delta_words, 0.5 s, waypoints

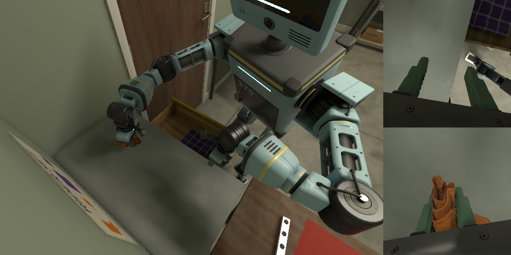R -252 733 448, 0 100 0, -22 0 -97, 21. L 107 673 341, -16 98 12, 59 0 81, 54. Base. Camera 1617, 2 81 59, 100 -2 0

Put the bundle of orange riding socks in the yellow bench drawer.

R right 117 down 1 away 156 cw 22 close 7 L right 0 B500500500
